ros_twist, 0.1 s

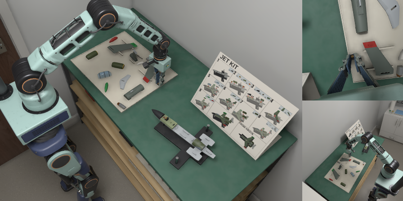R 594 -96 31, 0 0 -100, -15 99 0, 13. Base. Camera -73 -856 1203, 38 47 -80, 78 -62 0

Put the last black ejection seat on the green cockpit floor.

twist: {linear: {x: -0.003, y: -0.004, z: 0.042}, angular: {x: 0.00, y: 0.00, z: -0.04}}
gripper: {position: 0.010}
cmd_vel: {linear: {x: 0.000, y: 0.000}, angular: {z: 0.00}}
